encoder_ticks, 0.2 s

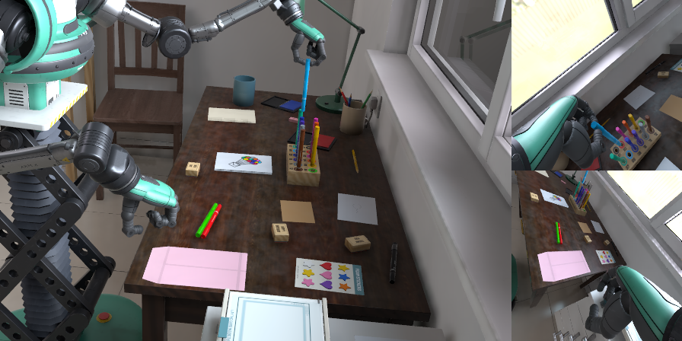R joints -22 43 34 116 76 -80 -43, 348 -401 200, 0 0 -100, 76 65 0, 14, tips 18 26 107, 17 67 108, 7 44 74, -10 40 66, -21 39 60. L joints 53 25 5 65 39 -85 -24, 637 367 310, 3 -15 -99, -96 26 -7, 2, tips 18 -34 106, 18 -57 108, 6 -45 63, -10 -43 56, -22 -42 51. Torso joints 338. Base. Camera 543 -1279 780, -2 90 -44, 100 6 8
1802,2537,2434,3365,2917,1134,1562,14,18,26,107,17,67,108,7,44,74,-10,40,66,-21,39,60,2652,2329,2104,2782,2489,1084,1780,2,18,-34,106,18,-57,108,6,-45,63,-10,-43,56,-22,-42,51,338,0,0,2048

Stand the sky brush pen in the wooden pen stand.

1802,2537,2433,3365,2917,1134,1562,14,18,27,107,18,68,108,7,44,74,-10,40,66,-21,39,60,2616,2326,2112,2771,2495,1123,1757,0,19,-42,102,20,-49,103,6,-45,63,-10,-43,56,-21,-41,51,337,0,0,2048
